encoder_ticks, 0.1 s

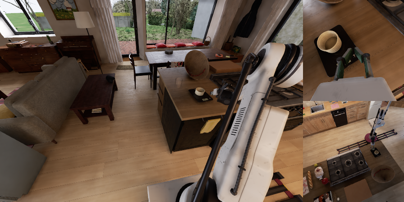R joints 41 51 140 19 47 153, 731 -536 80, 67 -27 -69, -37 -93 0, 8. Torso joints 411. Base. Head -10 42. Camera 62 186 694, 73 -13 -67, -17 -99 0
2518,2625,3640,2266,2584,3791,8,411,0,0,2048,1935,2526

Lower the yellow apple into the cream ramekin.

2524,2573,3577,2268,2584,3781,48,411,0,0,2048,1935,2526
